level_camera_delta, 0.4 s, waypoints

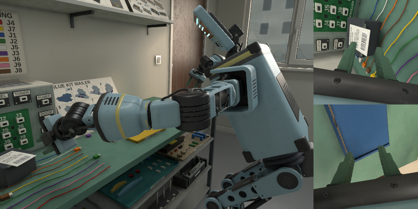R 241 261 1462, -45 87 22, -79 -50 37, 45. L -367 305 622, -73 57 37, 51 82 -26, 34. Base. Camera 441, 0 26 97, 100 0 0

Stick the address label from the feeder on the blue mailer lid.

R501500501500500500500 L501499501500500500500 B501524502
